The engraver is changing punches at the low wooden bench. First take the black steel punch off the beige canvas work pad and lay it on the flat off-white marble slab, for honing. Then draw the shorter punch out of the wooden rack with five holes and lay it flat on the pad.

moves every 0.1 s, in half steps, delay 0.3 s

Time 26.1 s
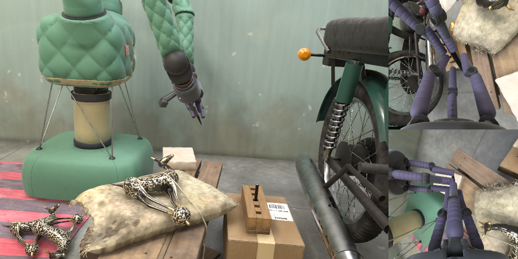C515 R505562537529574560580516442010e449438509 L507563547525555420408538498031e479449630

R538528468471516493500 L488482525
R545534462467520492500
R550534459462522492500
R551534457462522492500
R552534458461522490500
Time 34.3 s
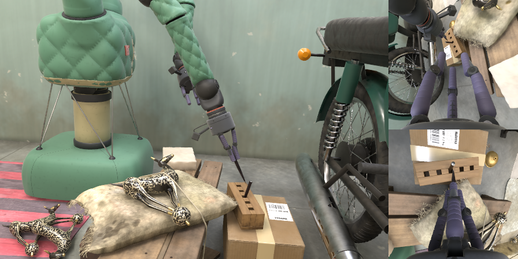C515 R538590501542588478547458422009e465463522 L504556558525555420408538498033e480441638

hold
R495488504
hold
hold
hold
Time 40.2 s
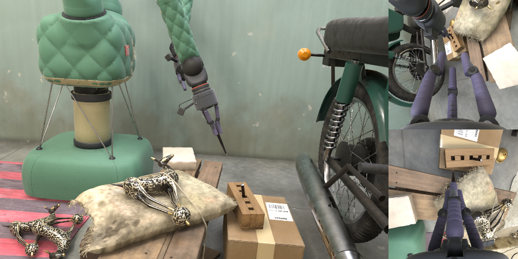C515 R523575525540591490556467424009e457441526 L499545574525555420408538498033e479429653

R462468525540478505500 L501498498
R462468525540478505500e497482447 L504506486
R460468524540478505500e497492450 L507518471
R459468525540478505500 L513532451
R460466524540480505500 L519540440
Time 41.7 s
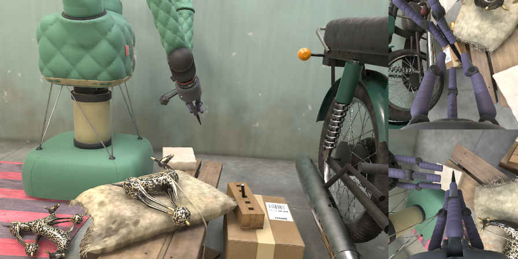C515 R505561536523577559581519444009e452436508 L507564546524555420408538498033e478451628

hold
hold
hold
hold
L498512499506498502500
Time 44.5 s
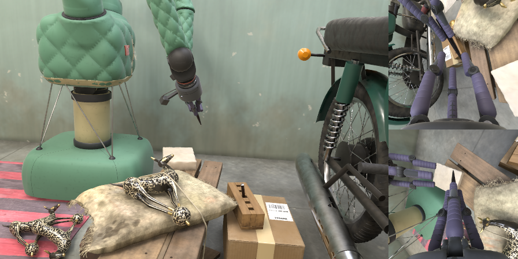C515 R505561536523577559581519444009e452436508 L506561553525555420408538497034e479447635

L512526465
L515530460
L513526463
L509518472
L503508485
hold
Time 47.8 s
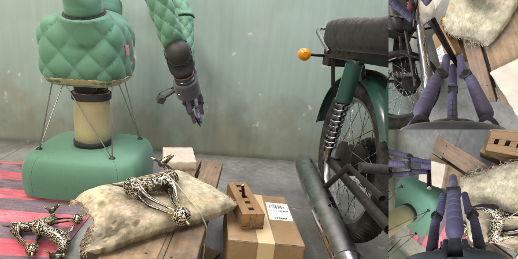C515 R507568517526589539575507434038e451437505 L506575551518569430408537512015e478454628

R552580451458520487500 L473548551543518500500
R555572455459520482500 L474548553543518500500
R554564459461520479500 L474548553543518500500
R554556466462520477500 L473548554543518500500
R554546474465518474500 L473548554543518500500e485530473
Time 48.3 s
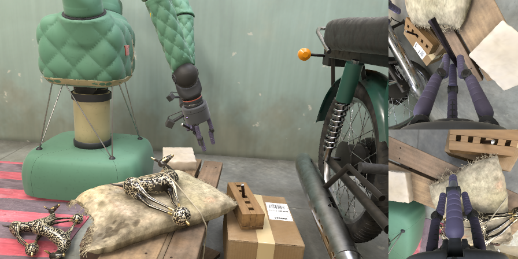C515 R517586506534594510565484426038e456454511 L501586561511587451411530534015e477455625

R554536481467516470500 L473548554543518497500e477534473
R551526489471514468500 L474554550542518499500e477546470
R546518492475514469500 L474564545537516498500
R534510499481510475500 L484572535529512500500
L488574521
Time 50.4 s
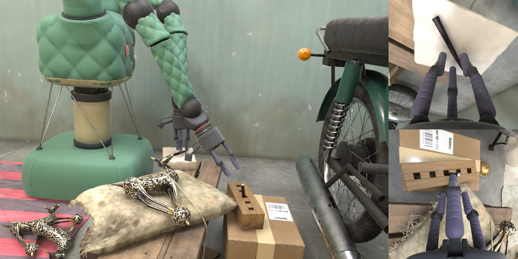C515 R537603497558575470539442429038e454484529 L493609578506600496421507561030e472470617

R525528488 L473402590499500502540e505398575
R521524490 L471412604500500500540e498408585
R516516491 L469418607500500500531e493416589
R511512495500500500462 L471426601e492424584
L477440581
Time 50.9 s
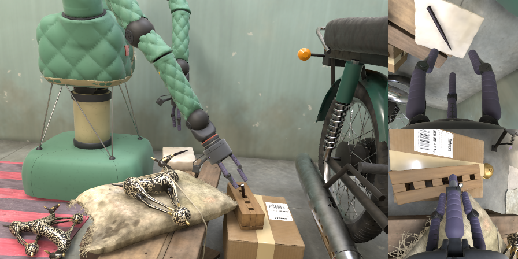C515 R543612494559575470538442428038e455499534 L489587592506600495421508561075e474446629

L481456560
L488476535
R497496501
L498496506
hold
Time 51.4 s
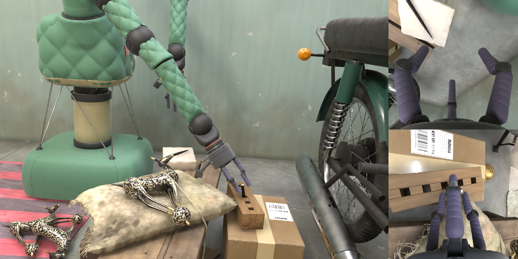C515 R545614493559575470538442428033e455503535 L485575608506600495421508561092e472433643

R496494502
hold
hold
hold
R494484498
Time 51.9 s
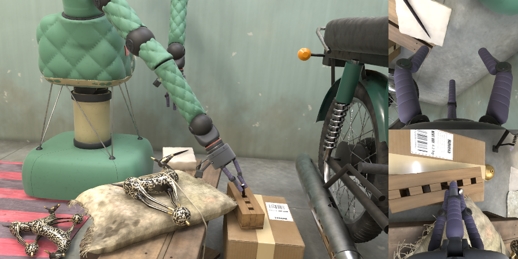C515 R545614493559575470538442428011e455504536 L485575608506600495421507561092e472433643

R491472496
R488458492
R488450489 L499496502
R488446489
R488458492
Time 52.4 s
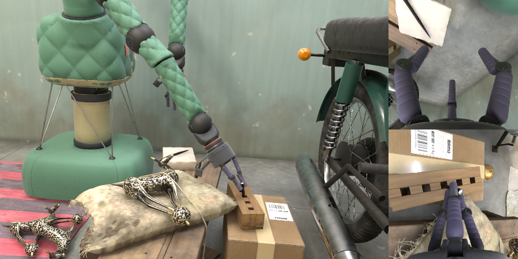C515 R544610492559575470538442428011e455499533 L485575608506600496421507561092e472433643

hold
hold
hold
R500494500
hold
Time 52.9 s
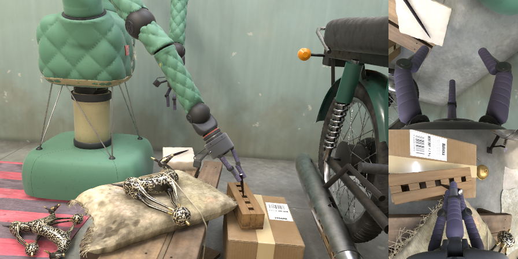C515 R542604491558576470538442428011e456489529 L485575608506600496421507561092e472433643

hold
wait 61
R497492501
R492478497
R490464493501504498500
R481450492510520492500
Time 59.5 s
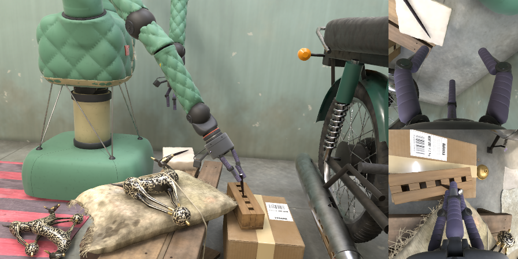C515 R542604491558576470538442428011e456489529 L485575608506600495421507561092e472433643

R472450498520538485500
R465458505528558476500
R463468512533570472500
R464476514537576470500
R464478514538576468500
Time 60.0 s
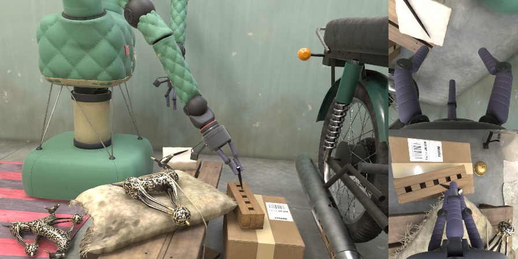C515 R537595491558574465514449415011e455479526 L485575608506600495421507561092e472433643

R462480513537576467500
R462482513535576466500e492490523
R462486513535578463500e492496526
R464488514533578462500e493498529
R464490514532576459500e491502528
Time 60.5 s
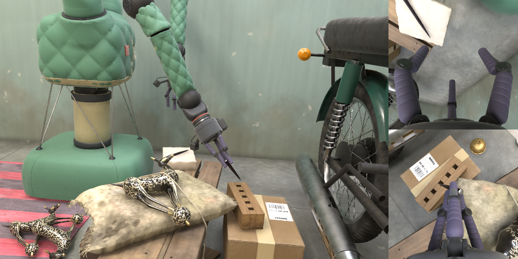C515 R530592494552571454453479414011e454473529 L485575608506600496421507561092e472433643

R464490514531576458500e489504531
R464494514529576457500e492508530
R464496514527576456500
R465498513526576455500
R465500513526574455500
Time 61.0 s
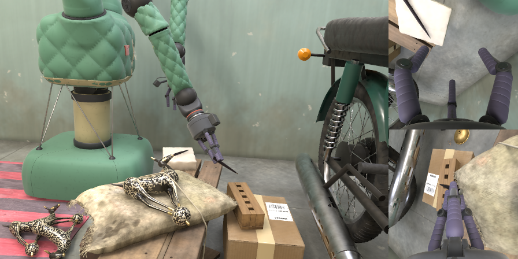C515 R523591496545569444415513449011e451473535 L485575608506600496421507561092e472433643

R467504514525574452500e508512517
R469508510523574451500
R472516510522574450500e513520513
R476520508519574450500e514534519
R479526510517574449500e517536518
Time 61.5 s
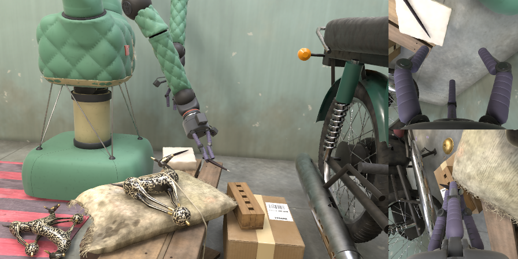C515 R515592499534567434413549505011e451475540 L485575608506600496421507561092e472433643

R483532508516574448500e514546522
R484534506514574447500e515548520
R484538506513572448500e515552520
R487544505511558459500e513554516
R491550503508542470500e505562518
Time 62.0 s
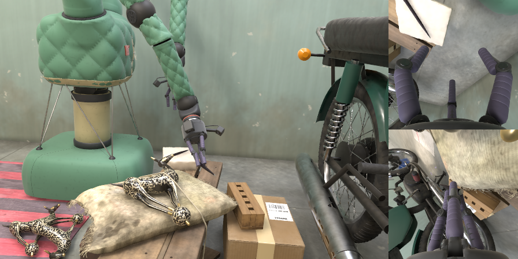C515 R511599500521566428455572552011e454483544 L485575608506600495421507561092e472433643

R493544503504522483500e500554514
R496532502e499540509
R499514502
R500504500500500500517
R500494500
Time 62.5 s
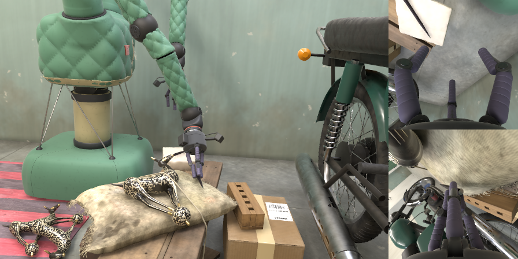C515 R509609501513566426488575565011e456494547 L485575609506600495421507561092e472433643

hold
hold
hold
hold
hold
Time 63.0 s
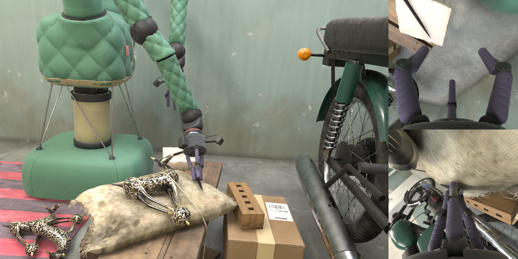C515 R509610501513566426488575565023e456494547 L485575608506600495421507561092e472433643

hold
R498480506
R496462509501498498490
R495440511505496496500e515422471
R489430509512494493500
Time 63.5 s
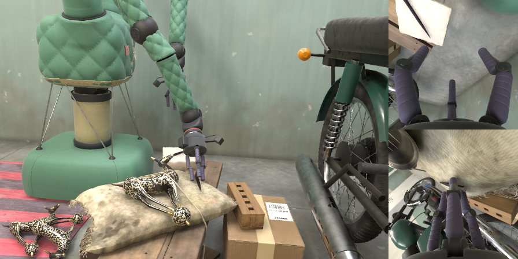C515 R509608501513566426488575565028e456494547 L485575608506600496421507561092e472433643

R482432505519492489500
R477442499526488486500
R473452494529486486500
R472456491532484485500
R472458491532484485500
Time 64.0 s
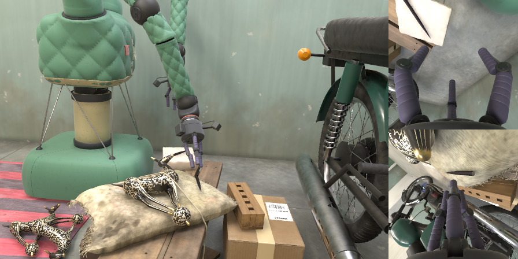C515 R507597503521572434489569572018e456474538 L485575608506600495421507561092e472433643

R472458491532484485500
R471460490533484486500
R466460489533486486500
R460464488534488489500
R452468489533488491500
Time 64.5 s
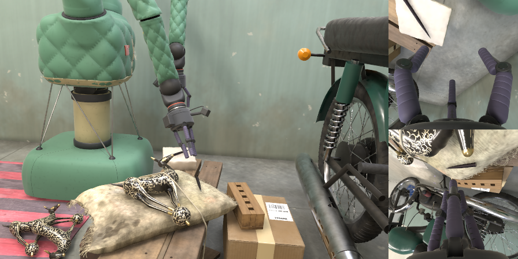C515 R500587501538583458486550586018e446457526 L485575608506600495421507561092e472433643

R440474486533492498500
R419482481529496510500
R397492477527502521500
R384500475525504527500
R383508474525506527500e459490468
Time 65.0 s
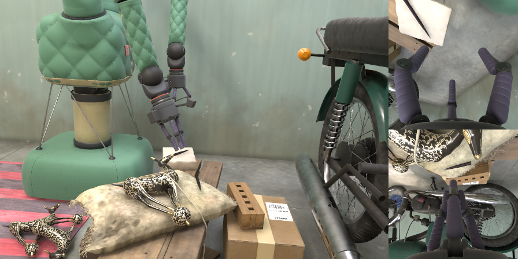C515 R490582498542588479482531593018e433447518 L485575608506600495421507561092e472433643

R392526478524504526500e467508459
R407548481520504521500e479532459
R432572486514504514500
R458586491509502508500
R481592497
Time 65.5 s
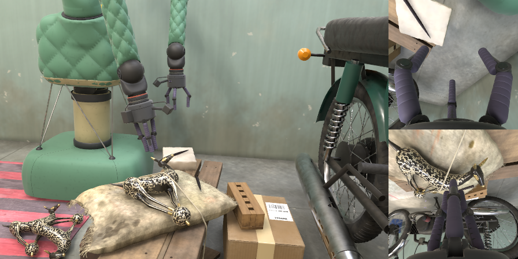C515 R467586493525597495481510598018e425445510 L485575609506600495421507561092e472433643

R491588499501500503500
R496574499
R497554498
R498536499
R498524499
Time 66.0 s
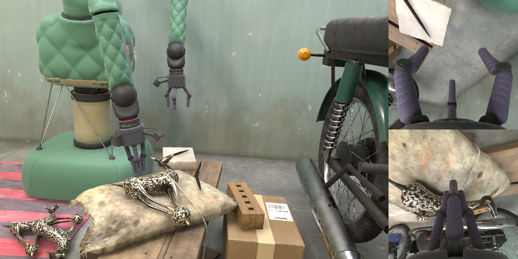C515 R462605492520598500482504598018e425463508 L485575608506600495421507561092e472433643

R499512502
hold
hold
R500500500
R500504500
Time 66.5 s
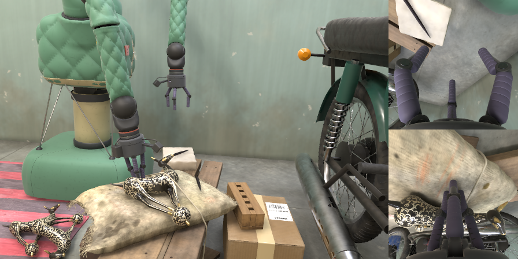C515 R461611492520598499482505598018e426468508 L485575609506600495421507561092e472433643

R500512500498500499500
R501516496
R503516488
R508514474497500498500
R512514460494500498500
R517512446491500496500
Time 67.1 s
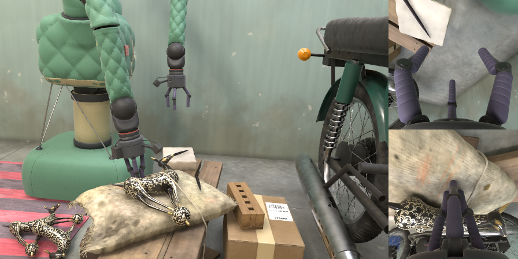C515 R461612492519598500482504598017e426470508 L485575609506600495421507561092e472433643

R521508432
R524508425487500494500
R527506424487500494500
R527506424486500493500
R527504427486500493500
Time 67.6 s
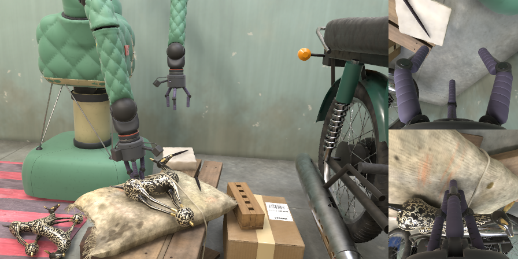C515 R462612486519598499482504598018e426471506 L485575609506600495421507561092e472433643

R528504430486500493500
R528504430
R528504430486498493500
R529504432
R527504434487498491500
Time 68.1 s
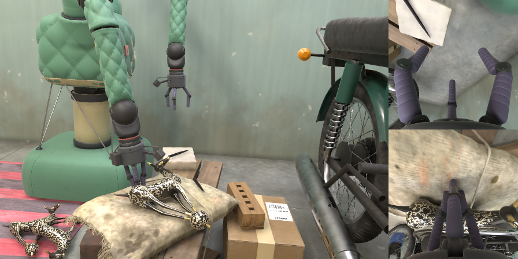C515 R465612474519598495482509598020e426474504 L485575609506600495421507561092e472433643

R527502434488500492500
R527502434488500492500
R527502434488500492500
R526504436488498492500
R525502437488498492500
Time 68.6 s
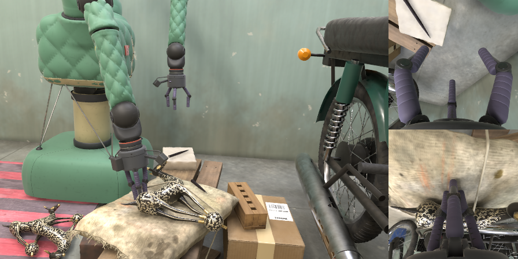C515 R468612462520597491482513598019e427477503 L485575609506600495421507561092e472433643

R525502437487498494500
R526502436487500494500
R524502439488500492500
R524502444488500492500
R517502456
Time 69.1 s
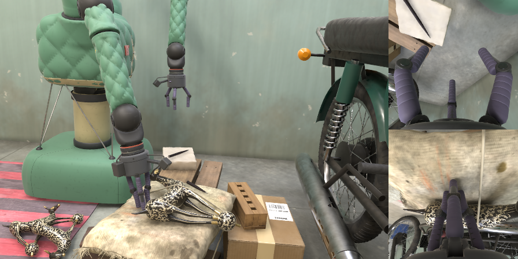C515 R471611452521597487482517597019e428482502 L485575609506600495421507561092e472433643

R513502470
hold
hold
hold
hold
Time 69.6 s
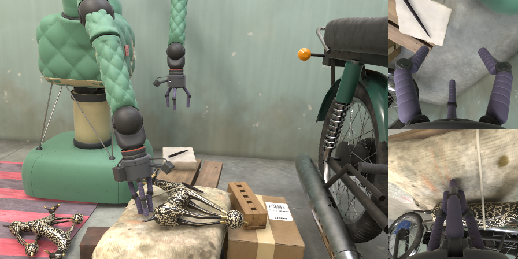C515 R473611446523596484483520596019e428486502 L485575609506600495421507561092e472433643

R504486493
R502464497
R502430497
R498402503497498498540
R489380502498498499540
R477372499500500500540
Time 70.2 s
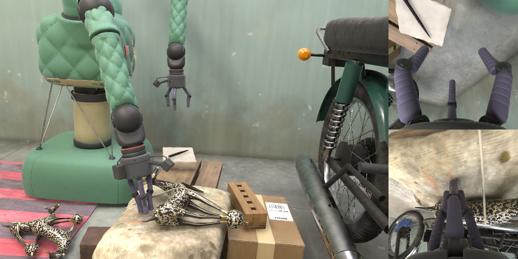C515 R474605445524595483483522596018e428480500 L485575608506600496421507561092e472433643

R451380494500500500540
R425392490500500500540
R407408488502500501540e445412496
R402420487503500499539e440428503
R419438489e449448507
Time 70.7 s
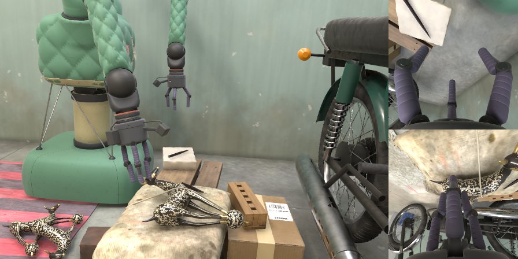C515 R467582444524595481483523596053e423452496 L485575609506600495421507561092e472433643

R438454492e464462500
R465474495e480478501
hold
R493494503
hold
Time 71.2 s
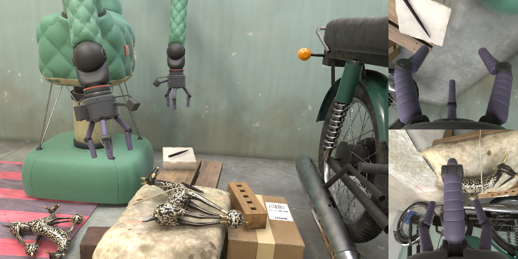C515 R451570441525595482483522596092e413440497 L485575609506600495421507561092e472433643

hold
hold
hold
hold
hold
